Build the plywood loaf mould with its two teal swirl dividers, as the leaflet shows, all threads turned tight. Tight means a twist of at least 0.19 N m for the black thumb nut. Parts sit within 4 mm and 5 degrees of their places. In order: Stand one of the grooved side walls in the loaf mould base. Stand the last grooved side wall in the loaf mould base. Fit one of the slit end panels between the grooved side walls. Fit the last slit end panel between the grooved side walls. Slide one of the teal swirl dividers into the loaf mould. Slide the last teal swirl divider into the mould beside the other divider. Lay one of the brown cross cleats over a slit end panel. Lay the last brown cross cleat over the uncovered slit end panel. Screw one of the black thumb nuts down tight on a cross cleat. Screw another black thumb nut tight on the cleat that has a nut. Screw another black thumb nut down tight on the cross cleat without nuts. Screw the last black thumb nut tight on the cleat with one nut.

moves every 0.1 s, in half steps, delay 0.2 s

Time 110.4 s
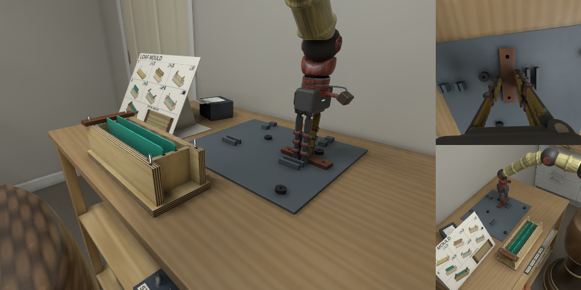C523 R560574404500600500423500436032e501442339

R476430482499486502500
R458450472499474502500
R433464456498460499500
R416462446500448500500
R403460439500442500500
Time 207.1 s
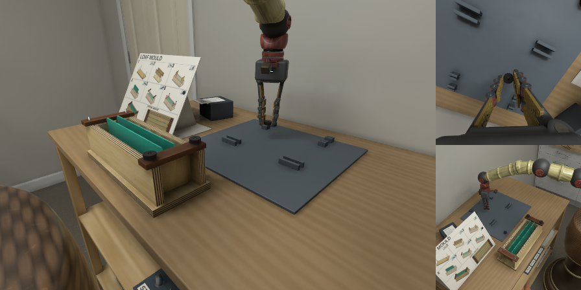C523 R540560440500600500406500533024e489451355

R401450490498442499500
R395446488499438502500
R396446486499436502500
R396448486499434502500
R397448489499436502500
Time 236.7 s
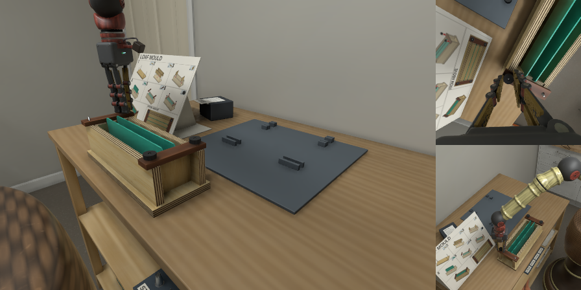C523 R429548435501600500461500408024e432417347

R498496496500624503500
R498496496502624501500
R498496496502624501500
R498496496500624503500
R498496496500624503500
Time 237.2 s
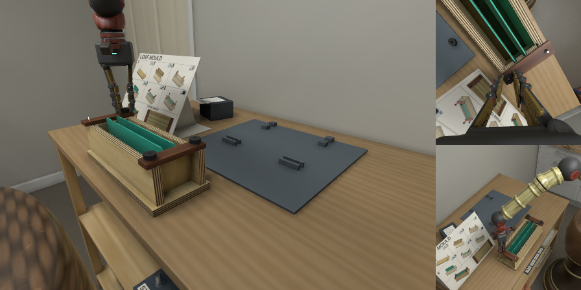C523 R429548434501600500400501495024e432417347

R498496496500626503500
R498496496502626501500
R498496496502624501500
R500496497502622501500
R500496497502624501500
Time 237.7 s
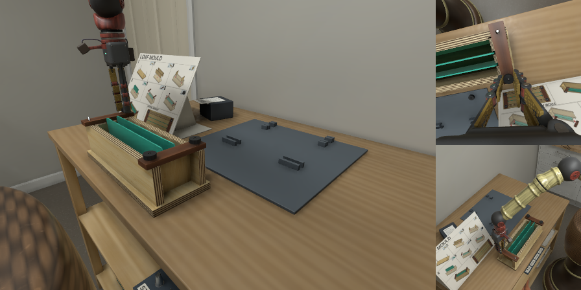C523 R428548434501600500453501588024e432417347

R500496497502624501500
R500496497502624501500
R500496497502624501500
R500496497502624501500
R500496497502614501500
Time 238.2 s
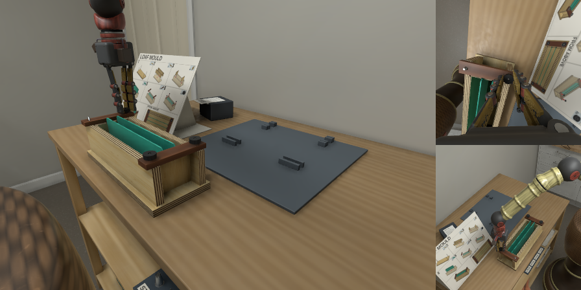C523 R428548434500600499560500580024e432417347

R500496497500574500500
hold
hold
hold
R500496497500500500510
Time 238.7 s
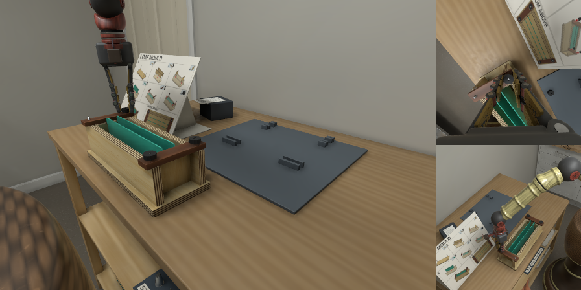C523 R428548435500600500596500526024e432417347

hold
hold
hold
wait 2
R501494496502474501500
R499494494500426500500
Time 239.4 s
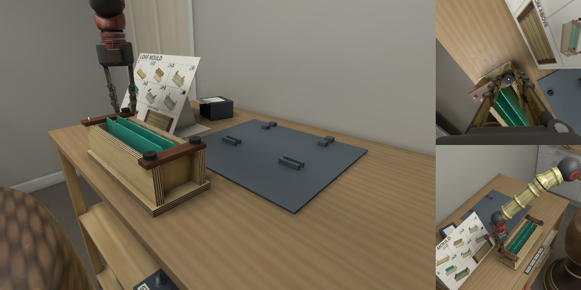C523 R428548435500600499596500526034e432418347

R501496496501390498500
R500498497501378498500
R500496497500376500500
R500496497500376500500
R500496497500376500500
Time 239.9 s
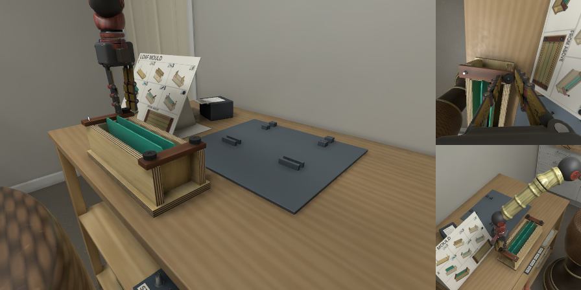C523 R428548434500600500549500587034e432417347

R501496496500376500500
R500496497500376500500
R500496497500378500500
R500496497501378498500
R501496496501376498500
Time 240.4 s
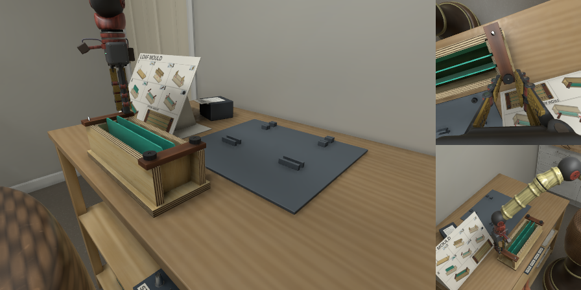C523 R428548435500600500442500581034e432417347

R501496496500402500500
R500496497500452500500
hold
hold
R500496497500500500500
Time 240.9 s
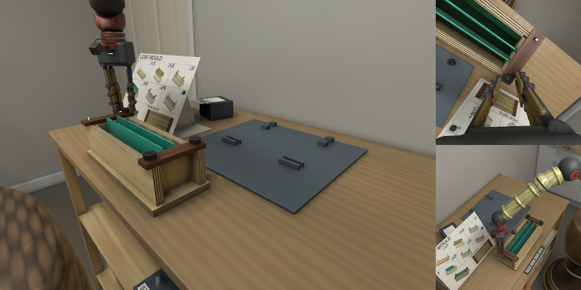C523 R428548435500600500402500517034e432417347

hold
R501496496
R501496496500500500466
hold
hold
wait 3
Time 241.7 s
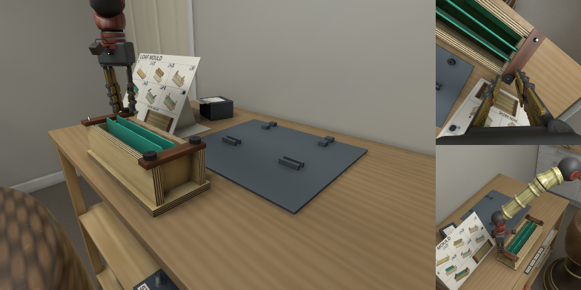C523 R428548434500600500402500517034e432417347

hold
hold
hold
hold
R498496496500524500500
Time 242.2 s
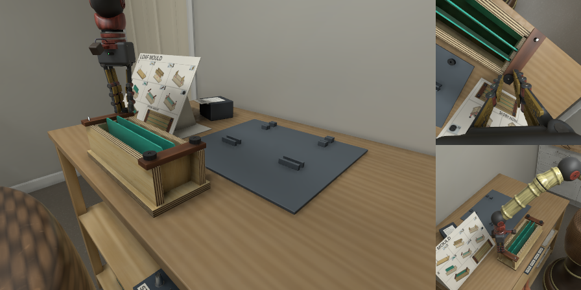C523 R429548434500600500402500517024e432417347

R498496496500564500500
R498496496500594500500
R498496496500604500500
R500496497502606501500
R500496497502606501500
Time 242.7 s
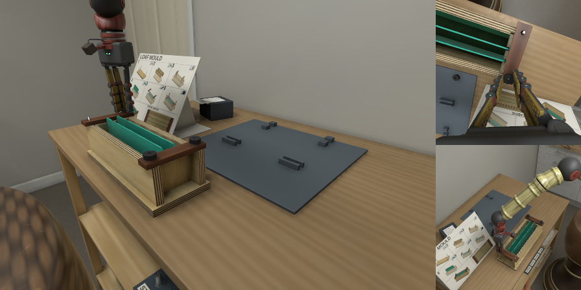C523 R429548434500600500416500554024e432417347

R500496497500606500500
R500496497502606501500
R500496497502606501500
R500496497500606500500
R500496497500606500500
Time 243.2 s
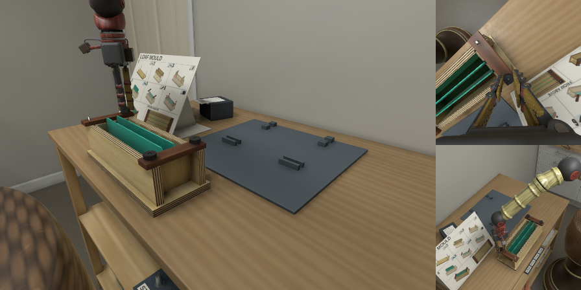C523 R428548434500600500496500600024e432417347

R500496497502606501500
R500496497502584501500
R501496496500544500500
hold
hold
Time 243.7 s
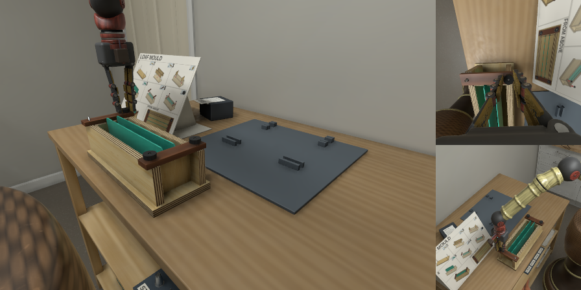C523 R428548435500600500575500566025e432417347

R501496496500500500518
hold
hold
hold
hold
hold
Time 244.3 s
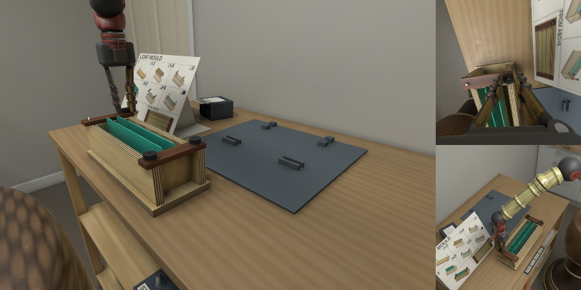C523 R428548434500600500579500561029e432417347

hold
hold
R500492497
R500472497
R501454496501498498500
R510452493501486498500
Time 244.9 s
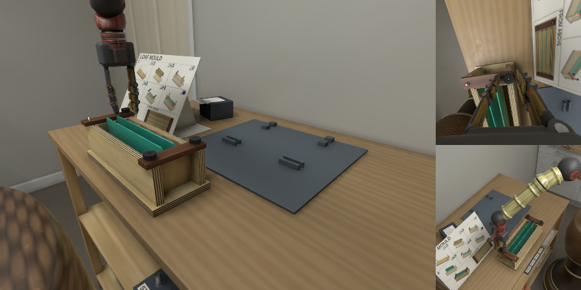C523 R428548434500600500579500561042e432417347

R521464488500472500500
R535482486500456500500
R545500483500442500500
R550510479498436499500
R550508479500434500500
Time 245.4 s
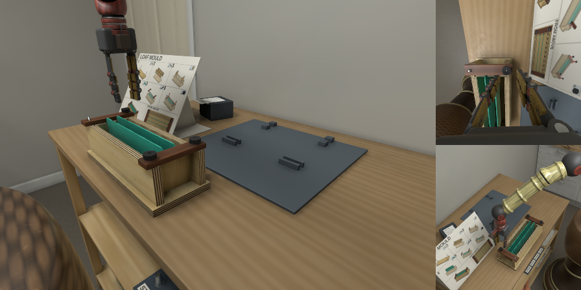C523 R433539433500600501566499575042e434412343

R550510479500434500500
R550514479500434500500
R550518479500434497500
R549516481500434497500
R549518481500434500500
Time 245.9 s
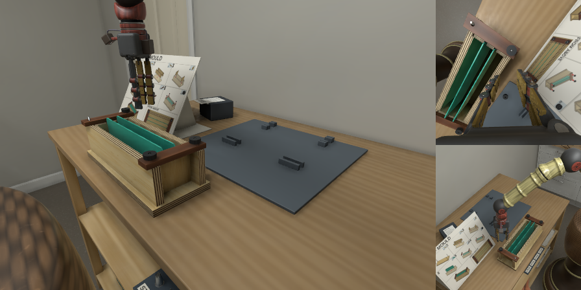C523 R446543428499600500512500599042e441412341

R549520481500434500500
R550526479501434498500
R550528479501434498500
R550530479500434500500
R550530482498434499500
